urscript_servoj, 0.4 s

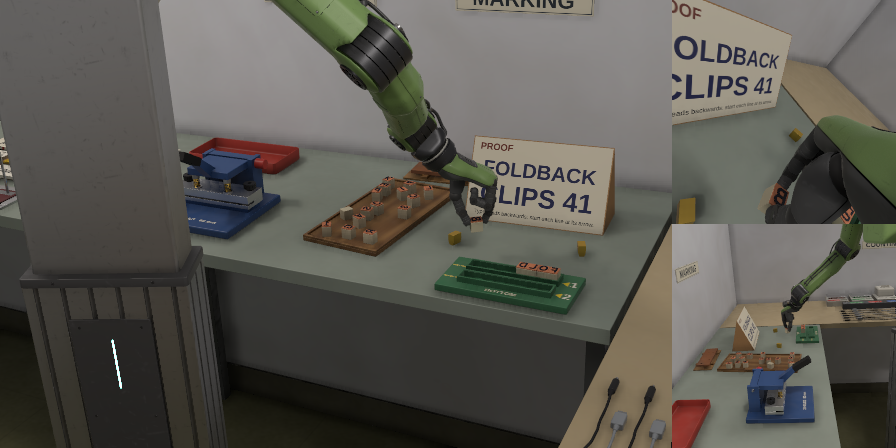R joints -33 47 83 -54 107, 213 -576 81, 1 -6 -100, 14 -99 6, 9, tips 16 29 124, 16 62 125, 7 45 62, -11 43 55. Torso joints 923. Base. Camera -1438 -516 813, 91 11 -41, 9 -99 -6
servoj([-0.5708, 0.8233, 1.4570, -0.9465, 1.8686])
rq_move(231)
set_thumb([0.016, 0.029, 0.124])
set_index([0.016, 0.062, 0.125])
set_middle([0.007, 0.045, 0.062])
set_ring([-0.011, 0.043, 0.055])
set_torso([0.923])
set_base([0.000, 0.000, 0.0000])

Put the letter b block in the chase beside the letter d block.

servoj([-0.7205, 0.9443, 1.3654, -0.5863, 1.7852])
rq_move(255)
set_thumb([0.017, 0.040, 0.122])
set_index([0.017, 0.051, 0.122])
set_ring([-0.010, 0.042, 0.056])
set_base([0.000, 0.000, -0.0002])
